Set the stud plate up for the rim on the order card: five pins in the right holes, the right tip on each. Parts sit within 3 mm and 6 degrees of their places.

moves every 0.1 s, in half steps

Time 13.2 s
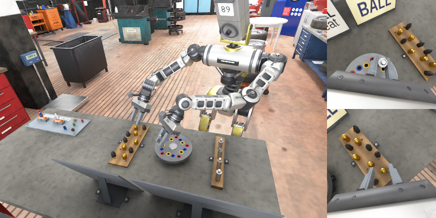C535 R451656447458582460431500573039e483633536 L486649397448581473455500589019e586611423

hold
hold
R498508499 L501510498
R497518501 L501518498
R498528499 L501520498
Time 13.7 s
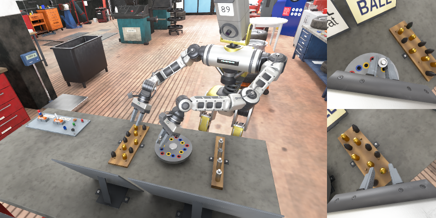C535 R451658446458582460431500573039e483634537 L486651397448581474455500589019e586612423

R498530499 L500516500
R500528500 L502516501
R499522502 L500516500
R500516500 L500512500
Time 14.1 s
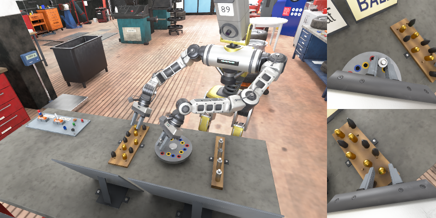C535 R450663446458582460431500573039e485636537 L486655397448581474455500589019e586614423

R502510501 L500510500
hold
hold
R498502499501500498461 L500510500501500498523
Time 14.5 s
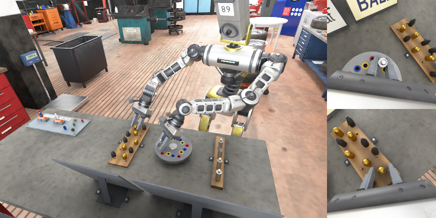C535 R451664447458582460431500573039e485636538 L486655397447581473455500589019e586614423

hold
hold
L500500500
R500500500 L500496500
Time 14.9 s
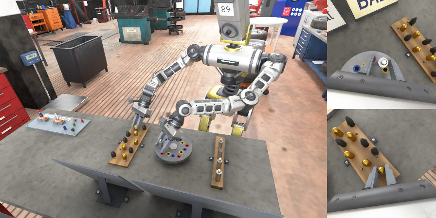C535 R450664447458582460431500573021e485636537 L486656397448581474455500589042e586614424

R500488500 L501482498
R501470498 L503464499
R502444497 L515444503500498500500
R505426492500496500500 L533434505500496500500
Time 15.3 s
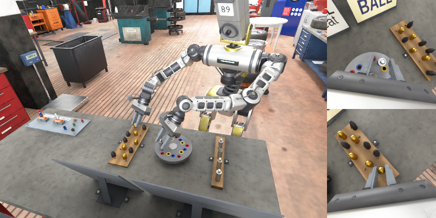C535 R451660446459582461431500573021e483634536 L487651397448581474455500589042e587612421

R518416476502490501500 L563446506500492500500
R531414460502484501500 L589466506500490500500
R544424443501480498500 L604482506503488499500
R552438431501478498500 L605490507501486498500
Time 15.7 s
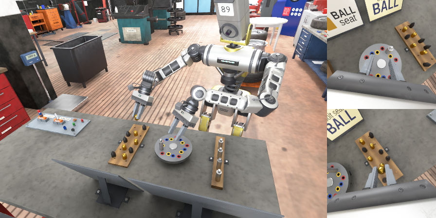C535 R457640438463583457424500565021e481628525 L505640399450581470448500586042e602613411

R557452425500478500500 L607496505501486498500
R561464421500478500500 L608500504501486498500
R564474417497476501500 L608504504500486500500e585524484
R564480417497478501500 L608506504500486500500
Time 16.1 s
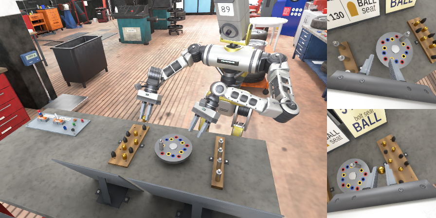C535 R470632420472583451414500550021e483624509 L528639400453581464440500580042e621617405

R564488417497480501500 L606510502501488498500
R562496416497482501500e536490430 L602516502501490498500
R557506425e539494437 L587522502
R548514438500496500500e535496451 L568526502
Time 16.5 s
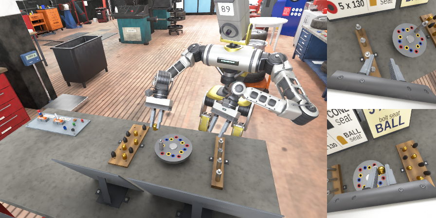C535 R484631403478582447408500539021e491621494 L550642400456581461434500575042e640620404

R530522462 L539526502
R514526483 L515522503
R503522495 L502516501
R501514498 L500510500500498500500
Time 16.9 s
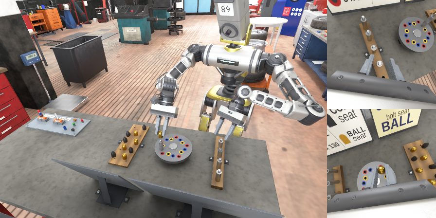C535 R488635397478582447408500539021e494622490 L555646400456581461434500575042e647622405

R500506500
R499502502
hold
R500500500
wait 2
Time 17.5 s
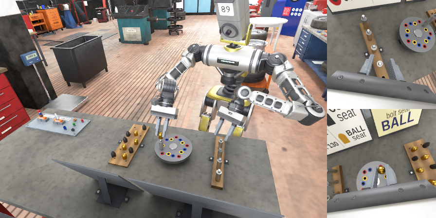C535 R488637397478582447408500539021e494623491 L555647400456581461434500575042e647622405

R500506500 L500516500
R499514502 L500534500
R499518502 L502546501
R500516500 L501552503
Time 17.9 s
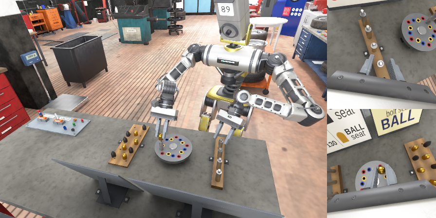C535 R488639397478582447408500539021e494624491 L555653400456581461434500575042e648625407

R500516500 L500550500
R500518500 L500540500
R500514500 L500526500
R500508500 L500514500
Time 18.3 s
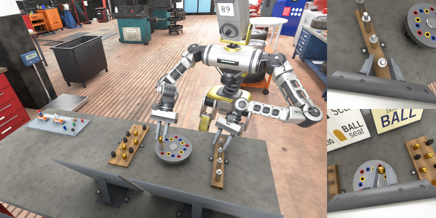C535 R488643397478582447408500539021e494626492 L555662400456581461434500575042e649628409

R500504500
hold
R500504500500500500517 L500500500500500500460
L500500500500500500460
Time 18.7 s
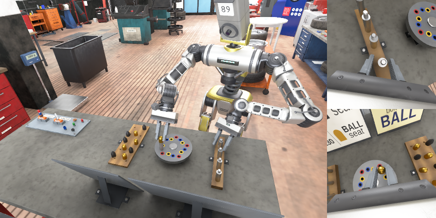C535 R488643397478582447408500539037e494626492 L555663401456581461434500575032e650629409

R500502500 L500500500500500500468
hold
R500498500 L500498500
R500482500 L500492500
R495464504 L500484500
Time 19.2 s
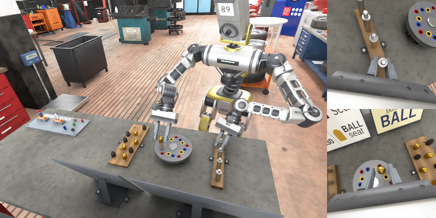C535 R488643397478582447408500539038e494625492 L555663401456581461434500575019e650628409

R476458525500504500500 L500476500
R454466549500512500500 L498466499
R437492564500518500500 L485450497500502500500
R427518574500522500500 L468438494500504500500
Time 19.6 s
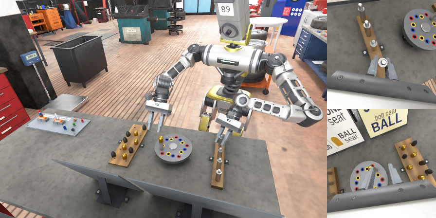C535 R479636406473582449411500546038e489624498 L554655400456581461434500575019e647626407

R424534577500526500500e478528567 L443442484500506500500
R425538575500526500500 L418454480500508500500
R427544574499524502500 L406468476500508500500
R430548571499522502500 L401478476500510500500
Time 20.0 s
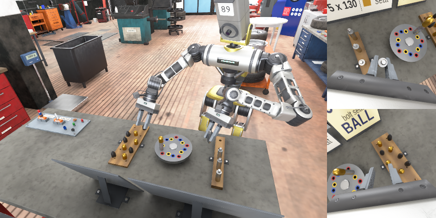C535 R462644423464581454422500562038e484629514 L538645396454581464438500579019e631621405

R441548561499514502500 L399486475499510502500
R455546547500508500500 L400492473499510502500
R474538528 L399498475499510502500
R491528511 L401502476499508502500
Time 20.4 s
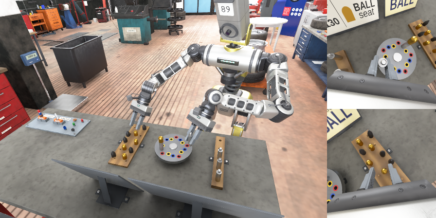C535 R452654434460581457426500568038e483632525 L516642391451581468444500583019e612617407

R498516503 L410510477499506502500
R500510500 L425516480
L454524487
L479526491
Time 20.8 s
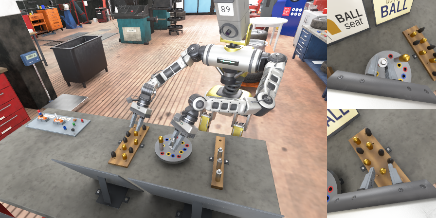C535 R452656434460581457426500568038e483633526 L499646387450581469447499585019e597613414

L495524497
L500514500
L500506500
L501502498
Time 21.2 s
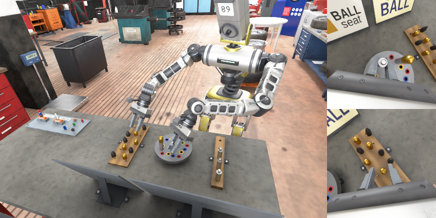C535 R452656434460581457426500568038e483633526 L499649386450581469447500585019e597614415

hold
L500500500
hold
hold
R500508500 L500504500
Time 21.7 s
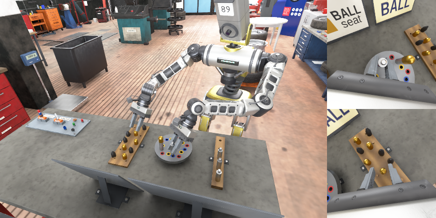C535 R452656434460581457426500568038e483633526 L499650386450581469447500585019e597615415

R499518502 L500510500
R499526502 L500514500
R500528500 L502516501
R500528500 L502516501
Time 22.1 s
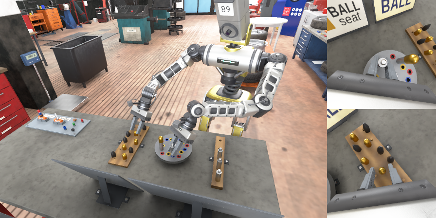C535 R452661434460581457426500568038e484634527 L499652386450581469447500585019e597616415

R500522500 L500516500
R500514500 L500514500
R500508500 L500510500
hold
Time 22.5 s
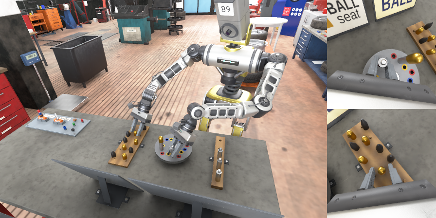C535 R452665434460581457426500568038e485635527 L499655386450581469447500585019e597617415

hold
R500500500500500500462 L500506500501500498523
hold
hold
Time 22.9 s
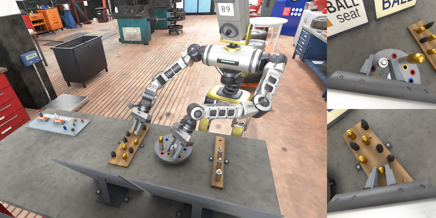C535 R452665434460581457426500568020e485635527 L499656386450581469447500585042e597617416

hold
R500498500 L500496500
R500484500 L500482500
R501466498 L502466501
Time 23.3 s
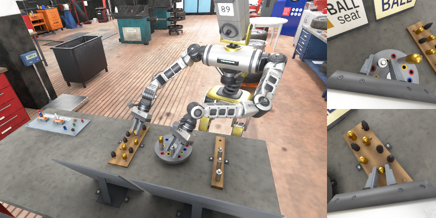C535 R452663434460581457426500568020e485635527 L499654386450581469447500585042e597616415

R505442496500498500500 L512446503500498500500
R512422489500494500500 L528436504500496500500
R526412474500488500500 L555444507500492500500
R542414458500484500500 L581462508500488500500
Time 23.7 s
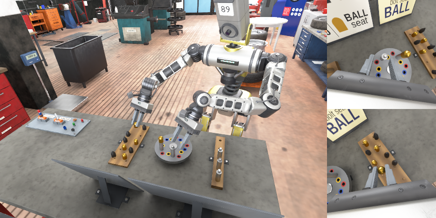C535 R455648431463581455423500564020e482630523 L505642388451581467444500583042e602613411

R557428442501480498500 L595478505500486500500
R568442432501478498500e514480428 L600486501501486498500
R573456428500476500500e521484428 L601494499501486498500
R577468426500474500500e524484430 L602502498501486498500
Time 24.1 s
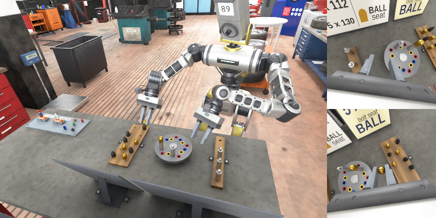C535 R469635417471582450414500551020e484625507 L527638388455581462436500577042e620616404

R579476423499476502500 L601510495500486500500
R580482421497478501500 L596516491500488500500
R580488421497480501500 L579526492
R578496424497482501500 L555534496501498498500
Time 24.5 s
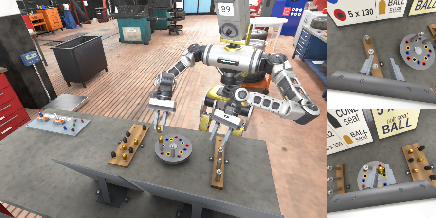C535 R489630398480581445406500533020e491621492 L548642386458581458430500571042e639619403

R572506430500488500500 L530530498
R561514440500494500500 L510524499
R540522461 L503516499
R518526483 L500508500
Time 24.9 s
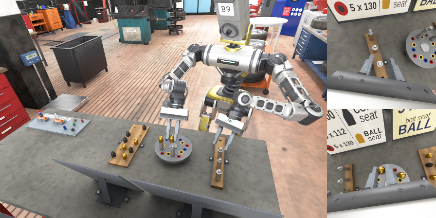C535 R500634387482581444404500530020e500618483 L551647386458581459430500571042e643621404

R505520496
R500514500
R500508500
hold
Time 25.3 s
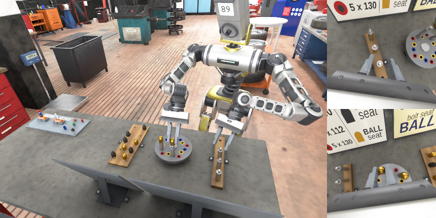C535 R500637386483581444404500529020e500620483 L551647386458581459430500571042e643621404

hold
hold
R500508500 L500516500
R500516500 L502534501
R500520500 L503548499
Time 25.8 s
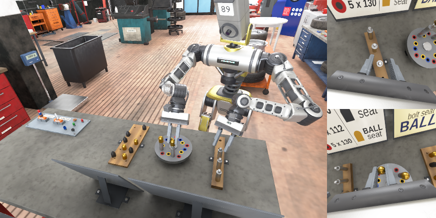C535 R500638386483581444404500529020e500621483 L551649387458581459430500571042e644622405

R500518500 L500552500
R500516500 L500548500
R498516499 L500540500
R500514500 L500526500
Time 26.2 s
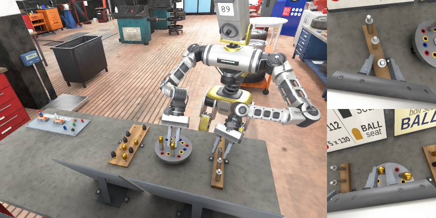C535 R500642386483581444404500529020e501623484 L551661386459581459430500571042e645626407

R499510502 L500514500
L500506500
R500508500
hold
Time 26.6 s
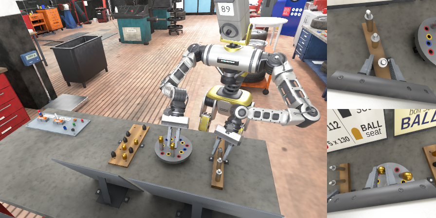C535 R500643386483581443404500529020e500623484 L551663386458581459430500571042e645627407

R500508500501500498517 L500500500500500500460
L500500500500500500460
L500500500500500500471
hold
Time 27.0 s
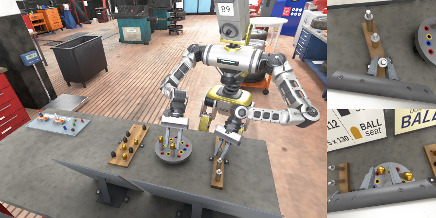C535 R500644386483581444404501529037e501623484 L551663387458581459430500571019e646627407

R500496500
R500482500 L500492500
R496464502e500490493 L500484500
R477454516502504501500 L500474500
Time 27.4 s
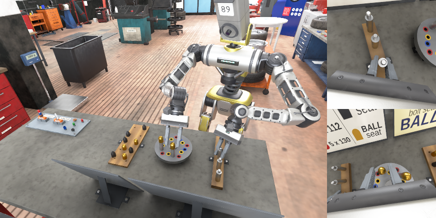C535 R500641386483581444404501529037e500622484 L551662387458581459430500571019e645627407

R455454533502508501500 L497464501
R430470548500514500500 L483446508500502500500
R418492556501518498500 L463436516500506500500
R410508561501522498500 L436442528501512498500
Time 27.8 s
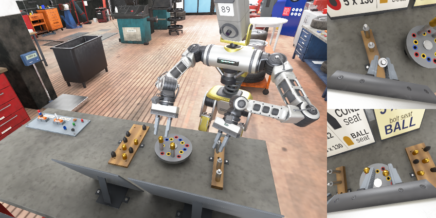C535 R486634396478581446408500539037e493621490 L547651388457581460431500573019e640623405

R411518559503522499500 L414456537501518498500
R412526557503522499500 L402470543500522500500
R415534557500522500500 L398480546500524500500
R420546553500522500500e486526551 L398488546500526500500
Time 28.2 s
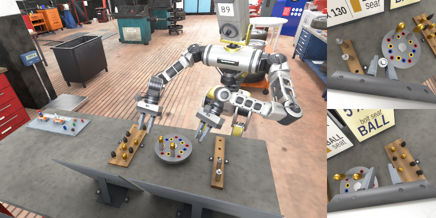C535 R467639409469582452416500554037e487623501 L527643397453582467443500582019e621620406

R428556548500518500500 L398492546499524502500
R445560536500510500500 L398496546501522503500
R466558523 L401500545501520503500
R485546512502502501500 L409508541499514502500
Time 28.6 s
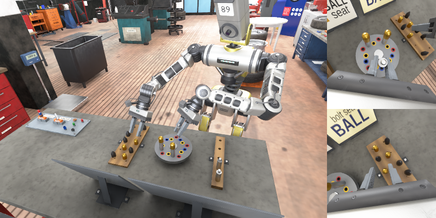C535 R455652417466582454421501561037e485629510 L504643407448582476458500591019e602617412

R495530504 L423516533499508502500
R500516500 L451524520
R503508499 L477526509
L493522503
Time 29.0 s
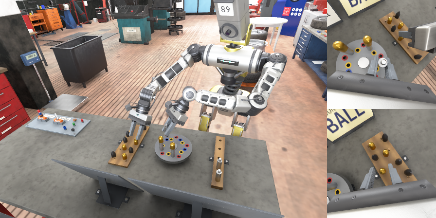C535 R454656418465582455421500561037e486630511 L493647413446581477462500592019e593616418

L499514502
L500506500
L501502498
hold
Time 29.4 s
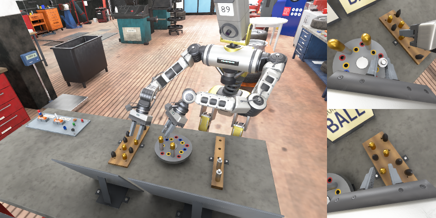C535 R454656418465582455421500561037e486630511 L492649413446581478461500592019e593617419

hold
L500500500
hold
R500502500
R500508500 L500504500
R500518500 L499510502
R500526500 L499514502
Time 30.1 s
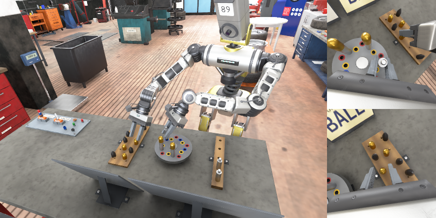C535 R454658418465582455421500561037e486631511 L492651413446581477461500592019e593618419

R500528500 L500514500
R500526500 L500516500
R500522500 L500516500
R500514500 L500514500
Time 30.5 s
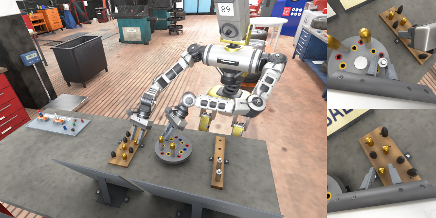C535 R454664418465582455421500561037e487633512 L492654413446581478461500592019e593619419

R500508500 L500508500
L500504500
hold
R500500500500500500462 L500504500500500500523
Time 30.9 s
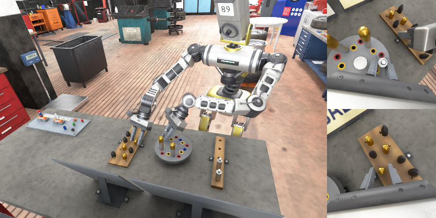C535 R454665418465582455421500561037e487633512 L492655413446581477461500592019e593620419

hold
hold
hold
R500498500 L500496500
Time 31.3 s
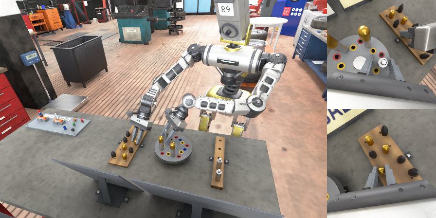C535 R454665418465582455421500561020e487633512 L492656413446581477461500592042e593620420

R500486500 L500482500
R500466500 L501462498
R504438501500496500500 L505436496500496500500
R511418498500492500500 L515420491500492500500
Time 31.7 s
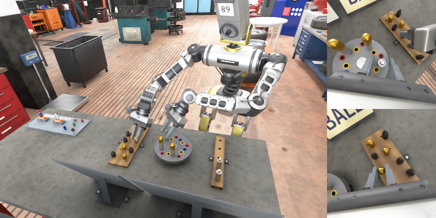C535 R454657418465582455420500560020e486630511 L493648412446581477460500592042e593616418

R527408496500488500500 L540426471501488498500
R545406494500486500500 L565442452502482497500
R569418490500482500500 L580464440501478498500
R587434488500480500500e508490474 L585484436501478498500
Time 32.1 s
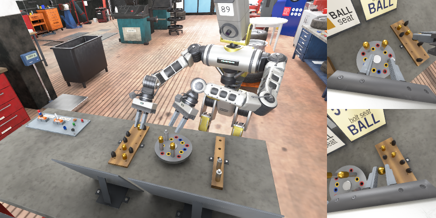C535 R462640416469582452415500553020e484624508 L503635405450582472451500587042e601611411

R598454485500482500500 L589502434501476498500
R603472486500484500500 L589508434501476498500
R599492488500486500500 L588514436500476500500
R586508489 L588518436500478500500
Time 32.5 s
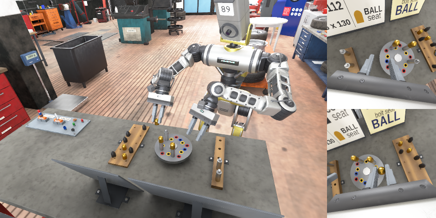C535 R486631413476582447408499540020e487624502 L525636389457582463435500576042e617614405

R555524493501496498500 L588522436500480500500
R527528496 L583528439500484500500
R507524500 L569532450498490499500
R500514500 L552532460
